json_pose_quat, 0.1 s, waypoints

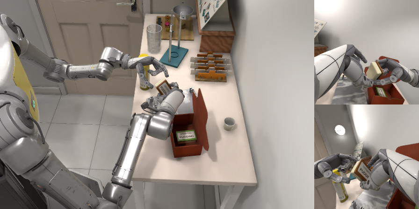R 620 -40 193, 10 88 -47, 90 12 42, 29, tips 13 18 134, 16 78 135, 7 48 68, -11 47 60. L 604 3 217, 28 -85 -46, -91 -8 -41, 40, tips 12 -12 134, 16 -89 136, 7 -47 80, -11 -43 71. Base. Camera 262 -780 1011, 27 61 -74, 92 -39 0
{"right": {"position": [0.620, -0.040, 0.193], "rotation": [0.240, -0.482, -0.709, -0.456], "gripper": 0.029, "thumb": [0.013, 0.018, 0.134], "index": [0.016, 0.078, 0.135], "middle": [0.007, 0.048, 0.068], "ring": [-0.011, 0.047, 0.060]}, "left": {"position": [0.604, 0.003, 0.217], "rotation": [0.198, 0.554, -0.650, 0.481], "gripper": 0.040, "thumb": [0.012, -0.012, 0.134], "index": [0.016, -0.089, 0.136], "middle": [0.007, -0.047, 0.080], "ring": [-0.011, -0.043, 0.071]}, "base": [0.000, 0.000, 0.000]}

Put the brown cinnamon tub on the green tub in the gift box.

{"right": {"position": [0.626, -0.064, 0.181], "rotation": [0.159, -0.471, -0.776, -0.389], "gripper": 0.013, "thumb": [0.013, 0.032, 0.132], "index": [0.018, 0.063, 0.132], "ring": [-0.011, 0.046, 0.061]}, "left": {"position": [0.607, 0.021, 0.225], "rotation": [0.193, 0.554, -0.652, 0.480], "gripper": 0.034, "thumb": [0.013, -0.016, 0.134], "index": [0.016, -0.083, 0.136], "middle": [0.007, -0.048, 0.079], "ring": [-0.011, -0.043, 0.070]}, "base": [0.000, -0.001, 0.000]}
